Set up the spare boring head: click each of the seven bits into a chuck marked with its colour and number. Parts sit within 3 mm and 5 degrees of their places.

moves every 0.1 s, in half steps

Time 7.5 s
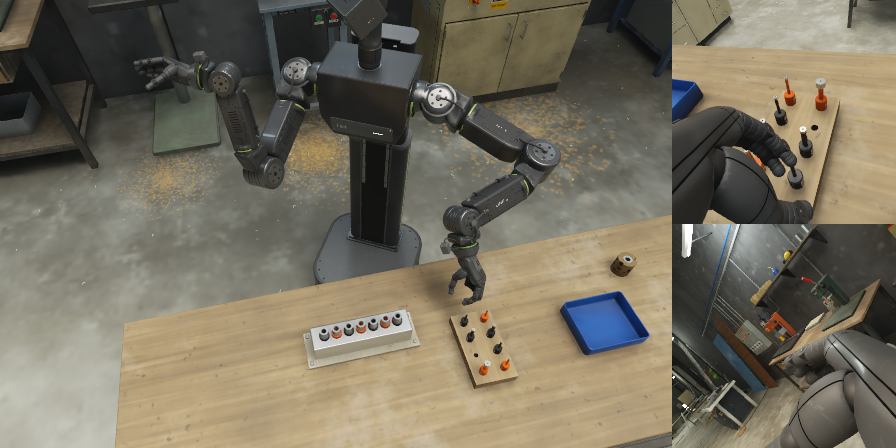C552 R373673505413499451451495587081t513490603i518589604m503590605r489590602l476588586e438748494 L571770399465589472419486558029t513481604i519440605m505440605r492466556l482467550e624726477

L619492448497476472500e499480496
L602494456498480477500e502488499
L578496467498486484500
L546498481498492491500
hold
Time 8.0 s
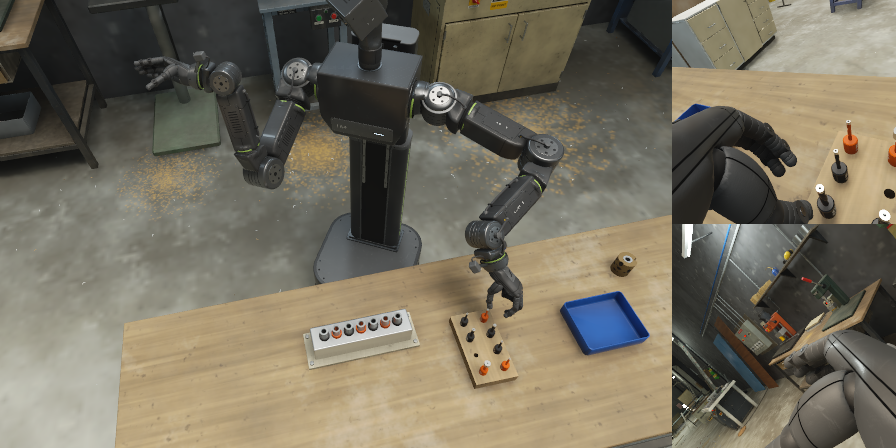C552 R373673505413499451451495587081t513490603i518589604m503590605r489590602l476588586e437748494 L592769390482593467411499546029t513481604i519440605m505440605r492466556l482467550e624723477

L504498499
L500498503499500498500
hold
hold
L496514495
L493532490
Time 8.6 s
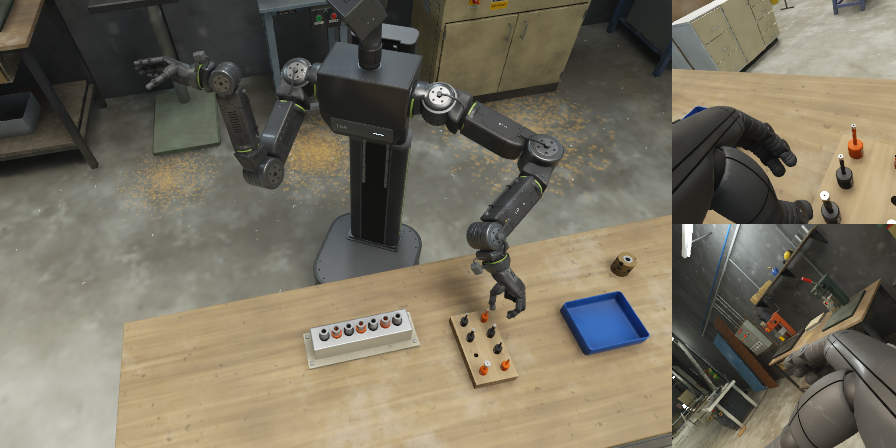C552 R373673505413499451451495587081t513490603i518589604m503590605r489590602l476588586e437748494 L593770390483593467411500546029t513481604i519440605m505440605r492466556l482467550e624723476

L490558483
L486572481
L488578484
L492570489t500497500i500502500m500502500
L495556496t500495500i500504500m500505500
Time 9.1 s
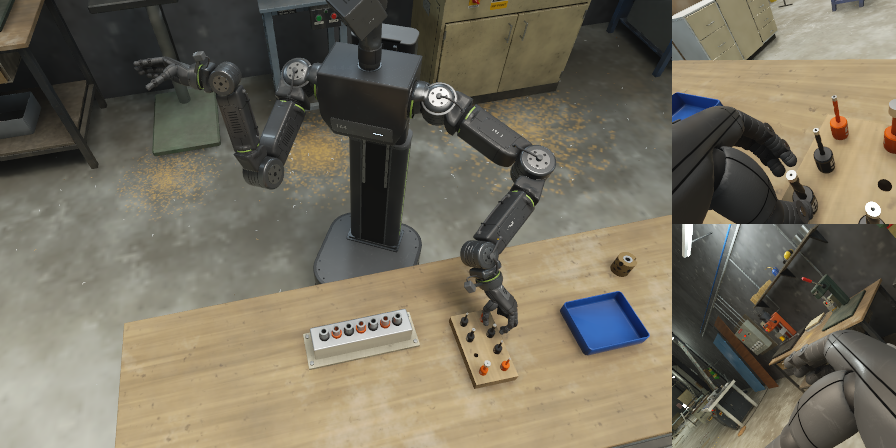C552 R373673505413499451451495587081t513490603i518589604m503590605r489590602l476588586e437748494 L591784386483593467411500546028t513481604i519440605m505441605r492466556l482467550e620729472

L497540500t500495500i500504500
L498524501t500495500i500505500m500505500
Lt500496500i500505500m500505500
Lt500496500i500505500m500505500
Lt500501500i500505500m500505500
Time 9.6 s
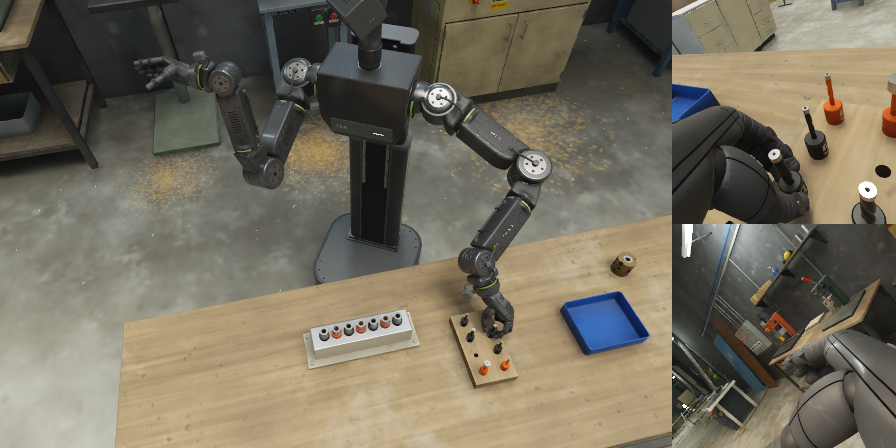C552 R373673505413499451451495587081t513490603i518589604m503590605r489590602l476588586e437748494 L590790385483593467411500546015t513475605i520447605m505447605r492466556l482467550e618731472

Lt500501500i500505500m500499500
Lt500494498i500502499m500502499
Lt501486496i500502498m500503498r500500498l500500498
Lt501486496m500505498
L500490503t501489497i499503499r500500497
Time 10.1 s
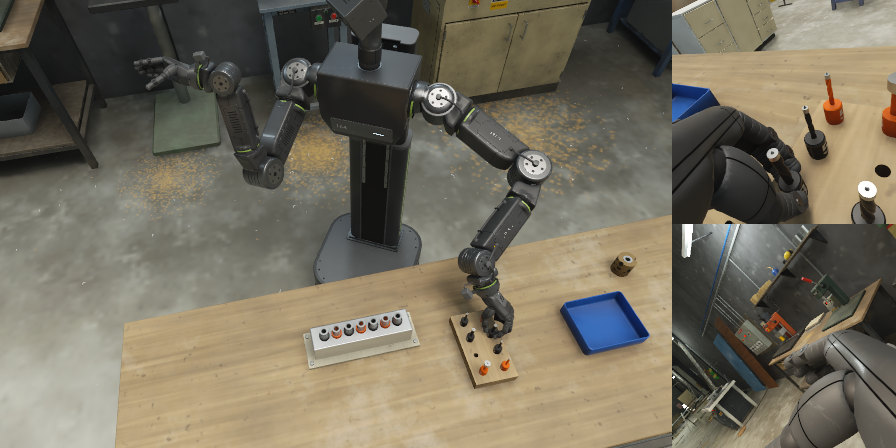C552 R373673505413499451451495587081t513490603i518589604m503590605r489590602l476588586e437748494 L590790385483593467411500546013t513474604i520448605m505448605r492466554l482467548e618731472

L500474503i499505499l501500498
L500452503r500500498
L498430501r500500498l501500498
L488410501500504500500t501490497m499506497r500500498l500500498
L473396500500508500500t501488497i499505498m499507497r500500498
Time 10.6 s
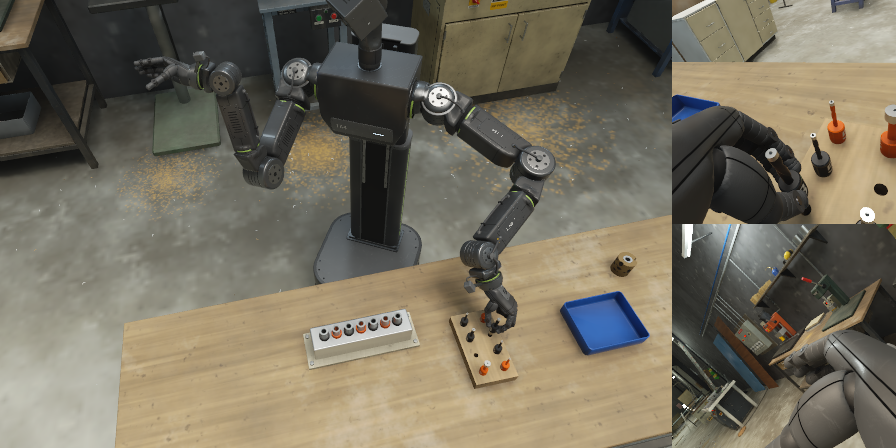C552 R373673505413499451451495587081t513490603i518589604m503590605r489590602l476588586e437748494 L590780385483593467411500546013t513474604i520449605m505448605r492467551l483467546e620728472

L446398501500514500500t501487496i499506498r500500498l500500498e490470483
L417416500500520500500t501486496m500507497r500500498e476460468
L393440498500524500500i499506498r500499498l500499498e462460456
L379464496500526500500e455468454
L372478496500528500500m500508497e444478449
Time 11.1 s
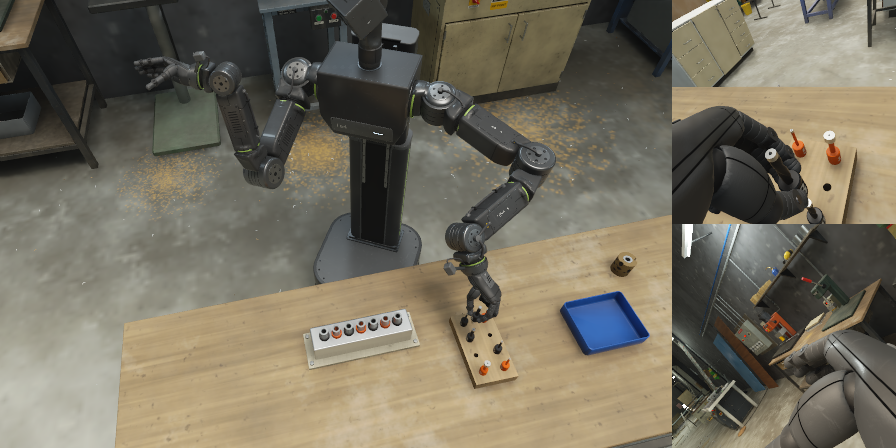C552 R373673505413499451451495587081t513490603i518589604m503590605r489590602l476588586e438748494 L572764384479593470419500558012t513473604i520449605m505448605r492466548l482466543e615721466

L369486496500530500500e439470448
L369488499500532500500r500499499l500499500e436464451
Re501502502 L370488497500532500500e431454454
L370488497500532500500e428458457
L372488496500532500500e426472461
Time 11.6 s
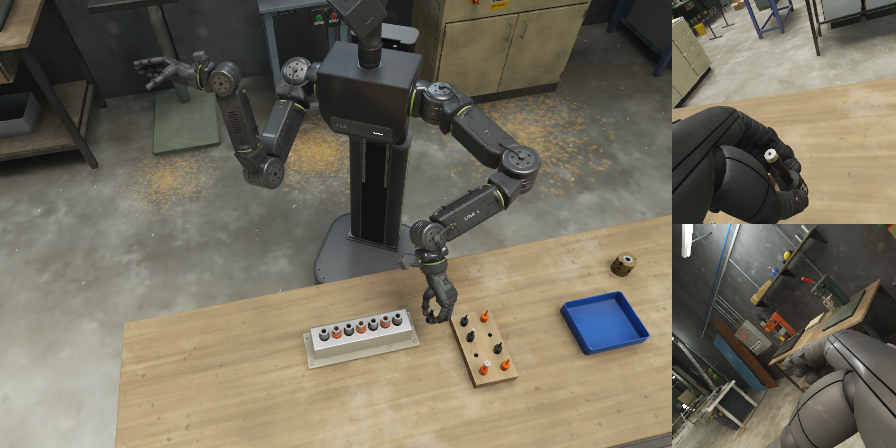C552 R373673505413499451451495587081t513490603i518589604m503590605r489590602l476588586e438748494 L544762383473593476434500575012t513473604i520449605m505448605r492465547l482465543e602713456

L372488496500532500500e424482465
L370490497500532500500r499499499
L370490497500532500500
L369490499500532500500
L370492497498530501500
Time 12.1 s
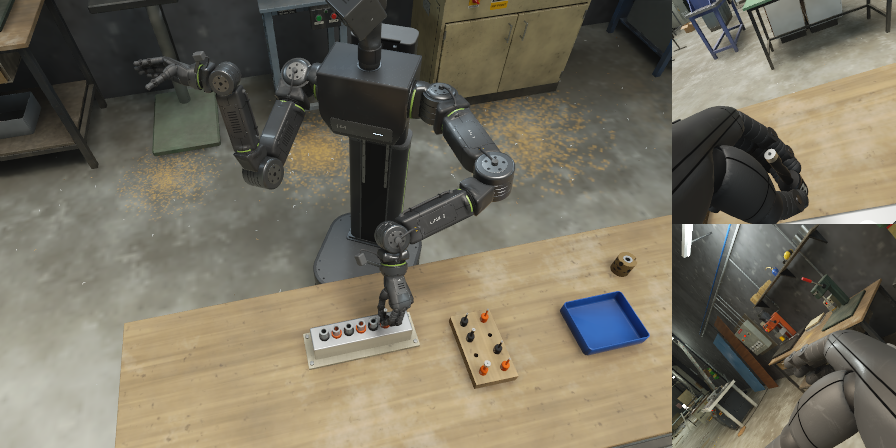C552 R373673505413499451451495587081t513490603i518589604m503590605r489590602l476588586e437748494 L516760381469594483454500589012t513473604i520449605m505448605r491464547l482465543e584711449

L369494496500528503500e401502482
L372498496500526503500e396508485
L378504497500522500500e394516492
L394510499500518500500
L417514500498514501500
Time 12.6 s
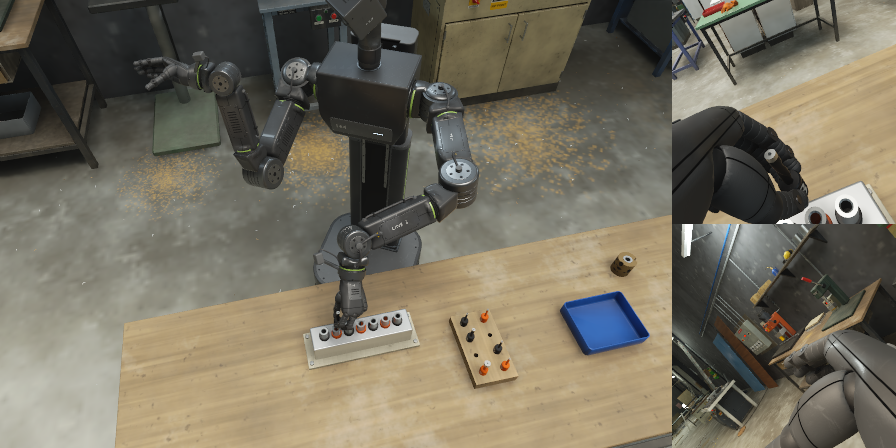C552 R373673505413499451451495587081t513490603i518589604m503590605r489590602l476588586e437748494 L489760380466594490471499596012t513473604i520449605m505448605r491464547l482465543e563713446

L447510500
L476506501
hold
hold
hold
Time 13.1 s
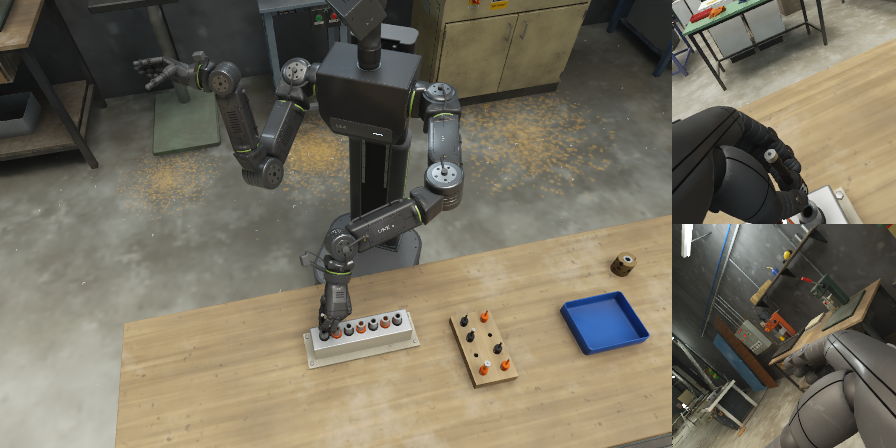C552 R373673506413499451451495587081t513490603i518589604m503590605r489590602l476588586e437748494 L482762380465593491474500597012t513473604i520449605m505448605r491464547l482465543e557715446

hold
L501508504500500493500
L498516507499500488500
L498522507499500488500
L499520506
